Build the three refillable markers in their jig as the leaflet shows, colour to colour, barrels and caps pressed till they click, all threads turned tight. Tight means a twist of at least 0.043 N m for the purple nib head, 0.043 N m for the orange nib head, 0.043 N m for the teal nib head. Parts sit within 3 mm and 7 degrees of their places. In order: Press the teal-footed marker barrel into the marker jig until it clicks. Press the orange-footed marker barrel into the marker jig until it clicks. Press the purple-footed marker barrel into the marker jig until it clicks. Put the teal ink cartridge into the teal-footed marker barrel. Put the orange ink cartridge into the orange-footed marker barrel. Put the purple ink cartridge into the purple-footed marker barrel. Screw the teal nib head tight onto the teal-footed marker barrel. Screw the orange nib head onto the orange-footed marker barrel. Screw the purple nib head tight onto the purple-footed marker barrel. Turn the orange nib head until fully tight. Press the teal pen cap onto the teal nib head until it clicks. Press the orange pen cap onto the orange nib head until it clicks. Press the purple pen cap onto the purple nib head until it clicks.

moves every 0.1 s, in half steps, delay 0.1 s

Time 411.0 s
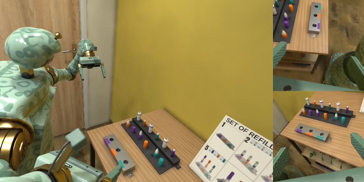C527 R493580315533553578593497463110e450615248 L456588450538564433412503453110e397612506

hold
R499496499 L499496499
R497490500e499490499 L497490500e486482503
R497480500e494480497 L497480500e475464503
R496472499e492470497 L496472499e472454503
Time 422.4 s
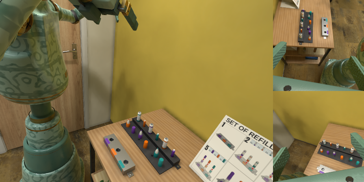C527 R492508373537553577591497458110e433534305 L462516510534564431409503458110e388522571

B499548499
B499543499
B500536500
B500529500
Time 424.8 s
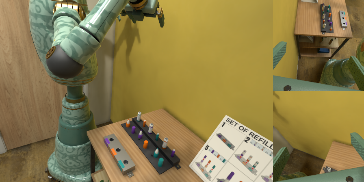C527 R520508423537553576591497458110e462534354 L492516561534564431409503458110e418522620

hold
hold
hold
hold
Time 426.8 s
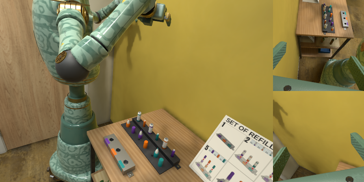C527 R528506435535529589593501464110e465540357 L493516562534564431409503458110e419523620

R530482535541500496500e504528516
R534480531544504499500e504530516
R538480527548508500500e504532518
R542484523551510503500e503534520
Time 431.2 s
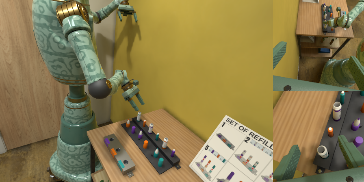C527 R526626442564570469457500410043e476571391 L493516562534564431409503458110e419522620

hold
hold
hold
hold
R506522497
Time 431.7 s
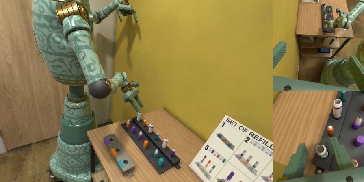C527 R527627442564570469457500410043e477571391 L493516562534564431409503458110e419522620

R508544494
R507552496e510502513
R501550499
R500540500
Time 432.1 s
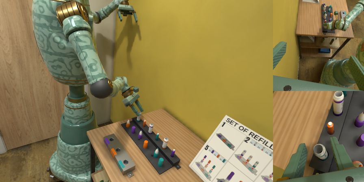C527 R528637441565570469457499410043e478572393 L493516562534564431409503458110e419522620

R497528500501500501500
R499514501
hold
hold
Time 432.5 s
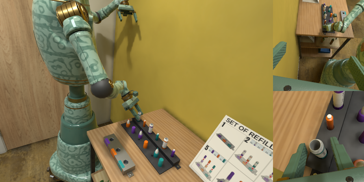C527 R528641442564570469457500410043e478572395 L493516562534564431409503458110e419522620

R499498499500500500460
R500498497500500500460
R500500500500500500478
R500500500
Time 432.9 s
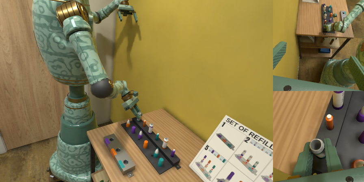C527 R528641442564570469457500410021e478572394 L493516562534564431409503458110e419522620

hold
hold
R499472499
R500444492
R496436459
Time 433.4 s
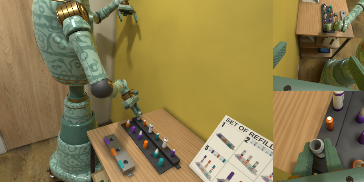C527 R528635441564570469457500410021e478571392 L493516562534564431409503458110e419522620

R487448422
R482466397
R483482387
R482494385e483426421
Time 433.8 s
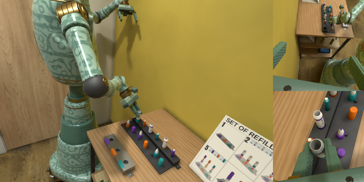C527 R524628422564571469457500410021e474560374 L493516562534564431409503458110e419522620

R483500387499500499500
R483504387
R482506385
R482508385
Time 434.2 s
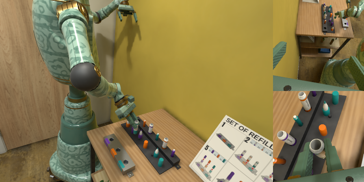C527 R520629398564570469457500410021e469545361 L493516562534564431409503458110e419522620

R482510385
R480512387
R480510390497500500500
R484508405
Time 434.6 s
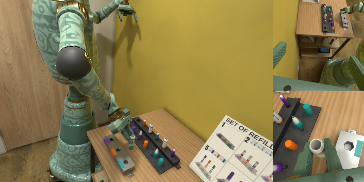C527 R516631374564570469457499410021e464533354 L493516562534564431409503458110e419522620

R487508425
R493504459
R497500486
hold
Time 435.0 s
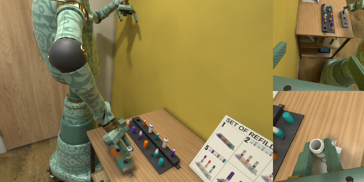C527 R514632364564570469457499410021e463529353 L493516562534564431409503458110e419522620

hold
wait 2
R492504503501500501500
R486510503
R487512501
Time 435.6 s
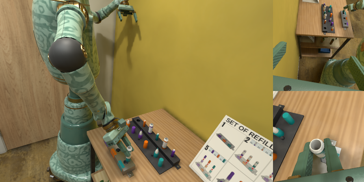C527 R513633364563571469457499410021e463529353 L493516562534564431409503458110e419522620

R494510500
R497512500
R500514500
R500514500
